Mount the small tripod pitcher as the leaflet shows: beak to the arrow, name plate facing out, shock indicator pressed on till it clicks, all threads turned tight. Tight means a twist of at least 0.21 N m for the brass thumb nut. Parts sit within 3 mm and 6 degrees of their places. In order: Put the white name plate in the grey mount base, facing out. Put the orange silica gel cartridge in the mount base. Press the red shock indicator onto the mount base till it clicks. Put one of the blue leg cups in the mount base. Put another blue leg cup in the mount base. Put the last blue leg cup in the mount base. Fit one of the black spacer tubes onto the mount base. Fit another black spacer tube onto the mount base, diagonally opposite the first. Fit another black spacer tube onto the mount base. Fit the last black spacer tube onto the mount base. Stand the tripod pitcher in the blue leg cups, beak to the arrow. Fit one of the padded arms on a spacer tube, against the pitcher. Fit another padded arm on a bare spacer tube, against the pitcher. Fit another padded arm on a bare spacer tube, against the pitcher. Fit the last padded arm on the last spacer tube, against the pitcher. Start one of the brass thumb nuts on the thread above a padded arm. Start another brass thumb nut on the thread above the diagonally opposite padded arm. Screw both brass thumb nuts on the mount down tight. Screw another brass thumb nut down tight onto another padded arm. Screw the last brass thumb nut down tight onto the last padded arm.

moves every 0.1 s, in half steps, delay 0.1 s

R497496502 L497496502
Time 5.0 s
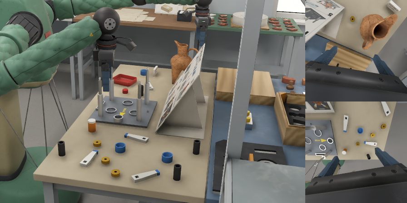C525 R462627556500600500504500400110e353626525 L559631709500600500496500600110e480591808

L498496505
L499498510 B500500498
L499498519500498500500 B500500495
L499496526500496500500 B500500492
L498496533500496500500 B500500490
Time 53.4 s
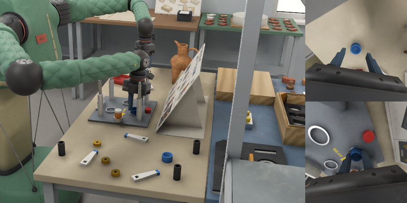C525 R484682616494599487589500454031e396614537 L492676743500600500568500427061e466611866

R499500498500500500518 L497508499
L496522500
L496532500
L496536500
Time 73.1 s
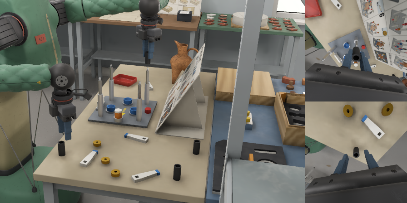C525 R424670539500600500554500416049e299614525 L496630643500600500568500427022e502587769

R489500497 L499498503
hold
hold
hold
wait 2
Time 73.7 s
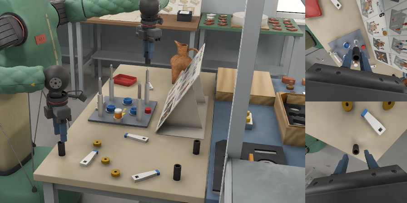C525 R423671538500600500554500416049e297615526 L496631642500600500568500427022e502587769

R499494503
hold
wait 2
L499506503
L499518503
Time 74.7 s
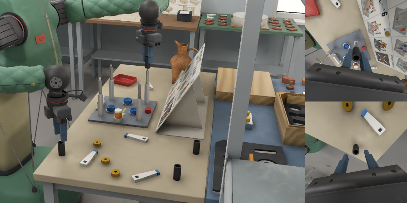C525 R423671538500600500554500416049e297615526 L496637643500600500568500427022e503591769

L498530501
L496536502e503522489
L499542503e503522494
L499548503498500501500
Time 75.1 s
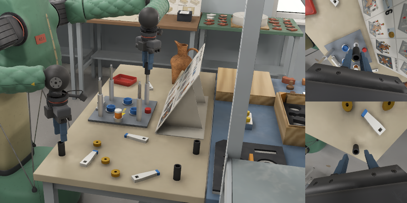C525 R423671538500600500554500416049e297615526 L496644642500600500568500427022e503593769

L499544503
L497538504
L499524503
L499512503
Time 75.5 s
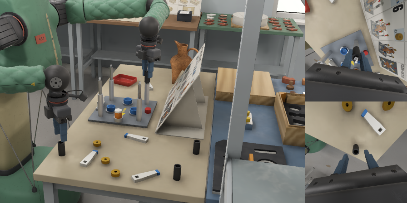C525 R423671538500600500554500416049e297615526 L496653643500600500568500427022e504599769

hold
L497500504
hold
hold
L499498503
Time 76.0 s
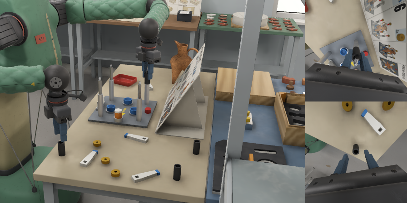C525 R423671538500600500554500416049e297615526 L496654643500600499568500427022e504600770

hold
hold
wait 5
R497510504 L499496503500500500512
R497526504
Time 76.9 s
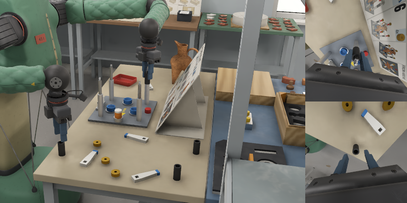C525 R423671538500600500554500416049e297615526 L496654643500600499568500427022e504600770

R497540504
R499544503
R499536503
R498522501
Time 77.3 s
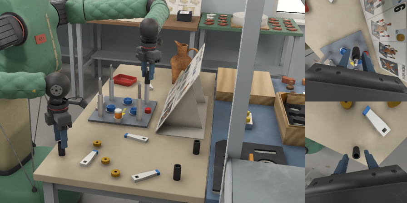C525 R423679538500600500554500416049e297615526 L496654643500600500568500427034e504600769

hold
R497500504
R499496503500500500460
R499496503500500500460
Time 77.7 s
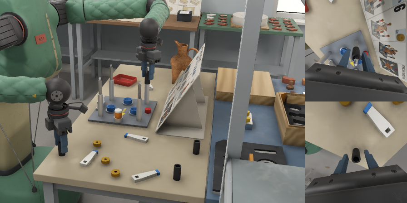C525 R423682538500600500554500416049e297615526 L496654643500600500568500427034e504600770

R499496503500500500460
hold
R498496501500500500472
hold
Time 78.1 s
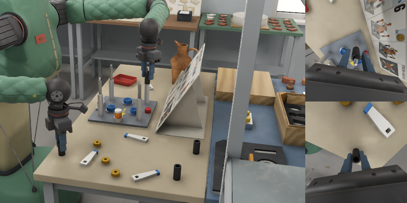C525 R423682538500600500554500416023e298615526 L496654643500600500568500427034e504600770

hold
hold
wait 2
R500482504 L496486502
R500464509 L496470502
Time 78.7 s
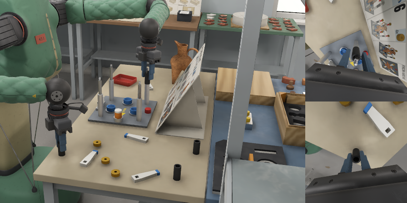C525 R423682538500600500554500416023e297615526 L496654643500600500568500427034e504600769

R507444530 L499446503
R519430556 L501424506
R529422582 L507416517500506500500e495460498
R534422600 L515426533500512500540
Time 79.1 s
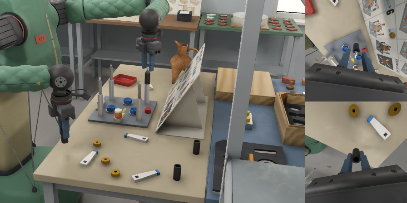C525 R426670546500600500554500416023e300613525 L496642643500600499568500427034e503595770

R535424606 L530438559500520500540
R537424605e581446490 L541452580500526500540
R537426605 L548466592500530500500
R535422606 L548478597500532500500e494508576
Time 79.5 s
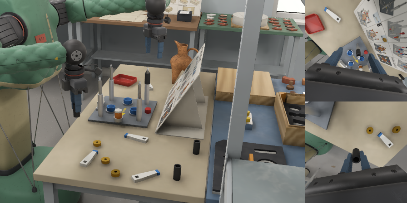C525 R434655567500600499554499416023e314605523 L504631656500600500555500417078e502590780

R536422608 L550486600500534500500e491510580
R534426604 L549490598500534500500e489512576
R535428602 L548494597500534500500
R535430602 L552496599502534499500
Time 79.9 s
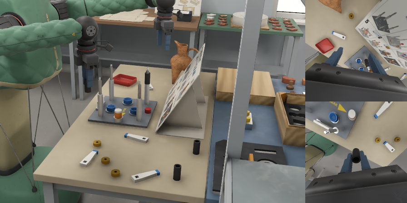C525 R441640589500600499554499416023e331592523 L514628676499600499533500406078e500591798

R531440590 L552498599502534499500
R525452575e574450519 L552498599499534498500e481516570
R515472553e552466515 L548496597499532498500e480512568
R509486536e540480510 L549492598500532500500e477514563
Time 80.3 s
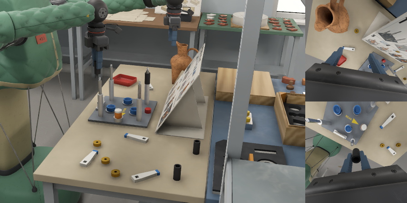C525 R448628607500600499554500416023e351578527 L527628699500600499506499400078e495595820

R503504519e525496504 L545492591500532500500e480516554
R501512506 L546492589502532499500e479514553
R498510501 L539494575502526499500e485512535
R498504501 L530494559500518500500e488508527
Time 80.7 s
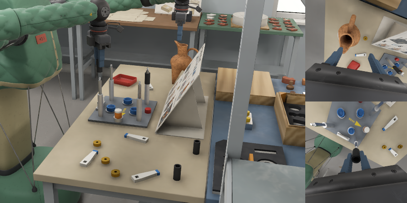C525 R449630610500600500554500416023e353577528 L536627716500600500485500401078e491597830

L518498538500512500500
L511500524500508500500
L503500510
L500498504
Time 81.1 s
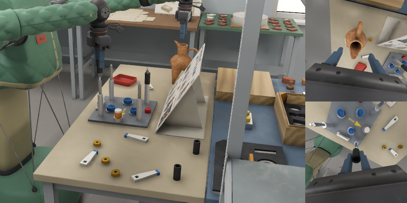C525 R449630610500600500554500416023e353578528 L540627723499600500477499403078e488598835

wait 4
R497498499
hold
hold
hold
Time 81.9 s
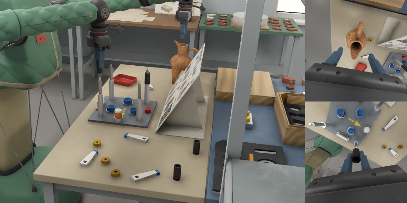C525 R449631609500600500554500416023e353578527 L540628723499600500477500403078e488598836

R499508503
R499518503
R499524503
R496524502502500499500
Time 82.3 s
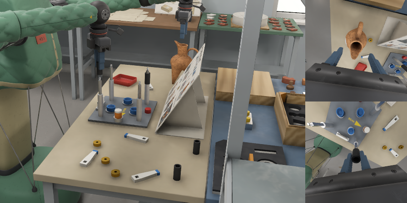C525 R449633610500600500554500416023e353579527 L540627723499600500477500403078e488598836

R496526502
R498526501
R498530501
R498536501e514508501
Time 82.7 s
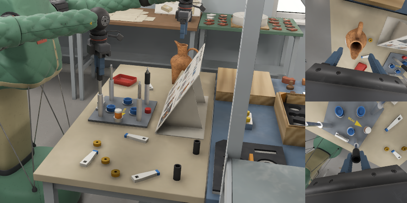C525 R449639610500600501554500416023e353582527 L540627723499600500477500403078e488598836

R498542501
R498548501
R498546501
R498536501
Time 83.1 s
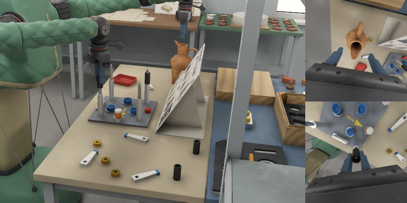C525 R449648609500600500554500416023e354584526 L540628723499600500477500403078e488598836

R499522503
R497512504
hold
hold
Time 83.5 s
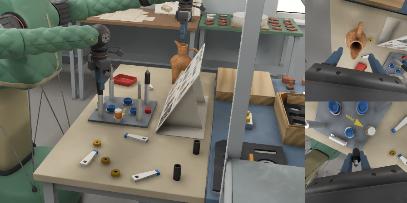C525 R449654610500600501554500416023e355587526 L540628723499600500477500403078e488598836

R498500501
hold
R498498501
hold
L498498501
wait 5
R498498501500500500512
hold
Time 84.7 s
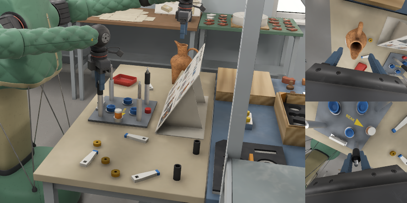C525 R449654610500600501554500416023e355587526 L540628723499600500477500403078e488598836

hold
hold
hold
R498488501
R498474501
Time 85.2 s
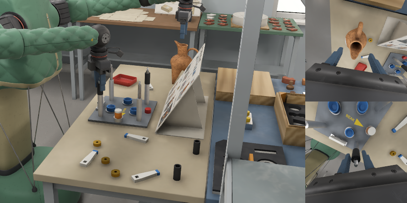C525 R449654610500600501554501416035e355587526 L540628723499600500477500403078e488598836

R498452501
R499428503
R505424497500498500500e509472509
R519436489500496500500
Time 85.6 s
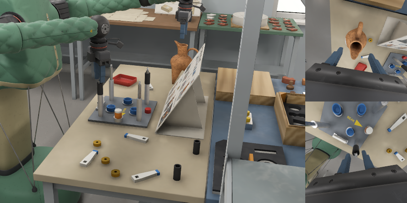C525 R449643609500600501554500416035e353585526 L540628723499600500477500403078e488598836

R544458472498492501500
R570484453498488501513
R590504439500486500500e549500510
R601520434499486498500e557502512
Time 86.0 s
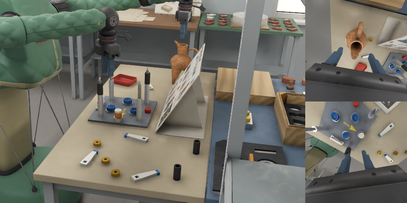C525 R460636602500600500560501420035e357581527 L540628723499600500477500403078e488598836

R599532435499484498500e562508514
R599538435499484498500e567514514
R597542436499484498500e570516516
R595544437499484498500e571518518
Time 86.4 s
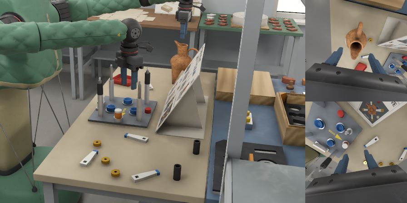C525 R481644588499600501568501427048e367582529 L540628723499600500477500403078e488598836

R597550436499484498500e578522521
R597550436499484498500e580522525
R595548437499484498500e582522528
R595546437498484496500
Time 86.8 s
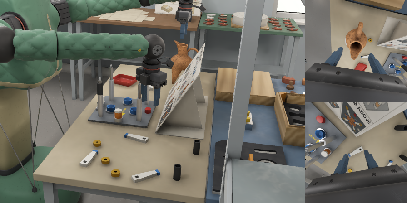C525 R502654574499600501577501436048e380586533 L540628723499600500477500403078e488598836

R599544435498484496500
R597540436499486498500e594532542
R599538435497484499500e600534550
R597532436496484497500e600536555
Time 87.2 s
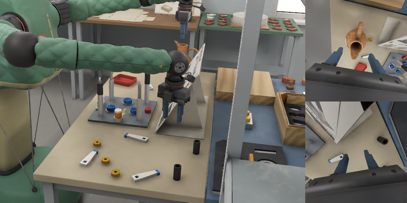C525 R523664560499600501583501445048e396591539 L540628723499600500477500403078e488598836

R586528444499486498500e595536557
R570518453499488498500
R550510466 L496496502
R528508480496496497500
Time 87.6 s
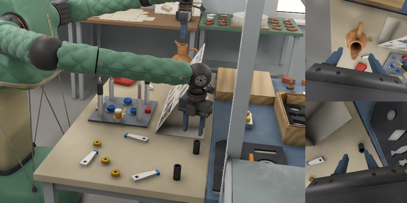C525 R540669549499600501588501453048e412596548 L540628723499600500477500403078e488598836

R513504491
R505500497499498498500
R500498500
hold
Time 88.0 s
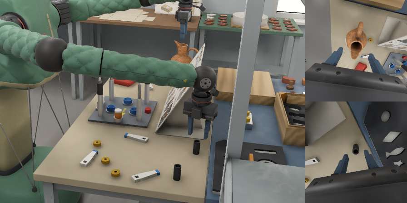C525 R543670547500600500589500455048e416598551 L540627723500600500477500403078e488598836

hold
hold
R496512502
R496526502
R496542502
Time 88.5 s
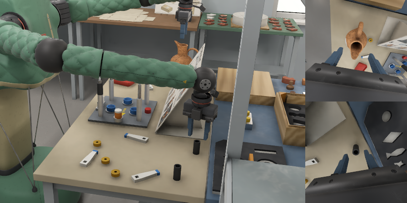C525 R543673547500600500589500455048e416599551 L540628723499600500477500403078e488598836

R498544501e527534517
R496538502e526524518
R496520502e525522516
R498506501
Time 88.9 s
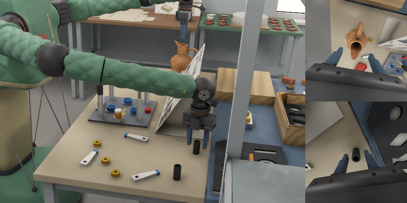C525 R543682547500600500589500455048e417603551 L540628723499600500477500403078e488598836

hold
hold
R498496501500500500460
R496496502500500500460
R496496502500500500460
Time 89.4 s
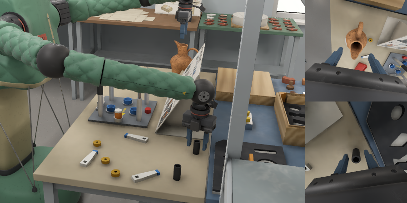C525 R543682547500600500589500455048e417604551 L540628723499600500477500403078e488598836

R497496499500500500466
hold
hold
hold
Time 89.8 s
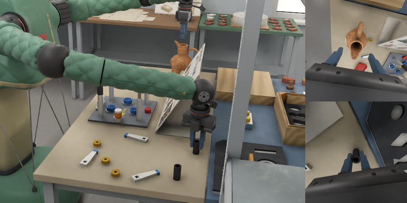C525 R543682547500600500589500455022e417604551 L540628723499600500477500403078e488598836

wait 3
R498480501
R496462502
R490432510500498500500
R482408517500494500500e500466504
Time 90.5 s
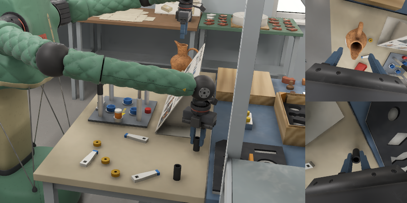C525 R542675548500600500589500455022e415601550 L540628723499600500477500403078e488598836

R471388527500490500500e491450500
R463382536500488500500e482450496
R452386547500484500500e475456491
R444398556501480502500e474464489
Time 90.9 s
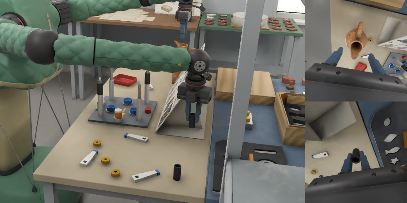C525 R536655553501600500592499462022e410591548 L540628723499600500477500403078e488598836

R435416565501476502500e467470486
R427432574501472502500e466478484
R418448584501470502500e461482483
R415464585501470502500e464490483
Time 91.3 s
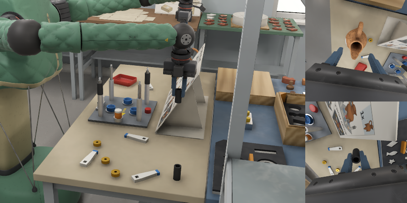C525 R523639567501600499598499479022e399582543 L540628723499600500477500403078e488598836

R414472588501468502500e469494485
R414476588501468502500e472498486
R415476587501468502500e476494490
R418476584501470502500e480496493
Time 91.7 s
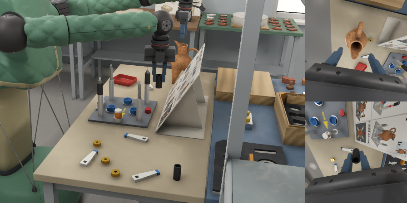C525 R505633585501600499600499501022e388579538 L540627723499600500477500403078e488598836

R427474574501474502500e486496496
R441476562503478501500e495496498
R458482544503484501500
R472492529501490502500
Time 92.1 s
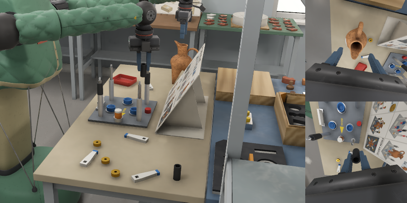C525 R491628600501600500598499519022e382577536 L540627723499600500477500403078e488598836

R485506515
R494514506
R498512501
R498504501
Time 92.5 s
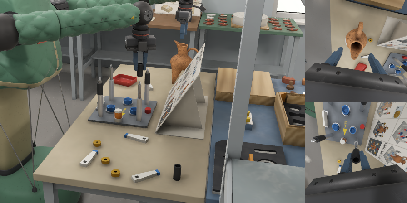C525 R489630602500600500598500522022e381578535 L540628723499600500477500403078e488598836

hold
hold
hold
R498508501
R498518501
